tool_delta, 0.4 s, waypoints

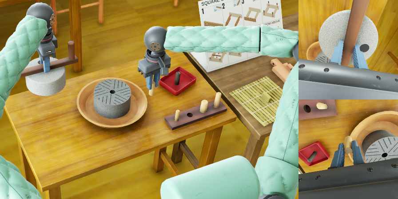R 108 1240 1332, 1 100 0, -82 0 -57, 18. L -272 1161 1310, 0 100 0, -47 0 88, 24. Camera 2189, 5 70 71, 100 -8 0

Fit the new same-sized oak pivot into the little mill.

R421592490500499500482 L500499489500500500476
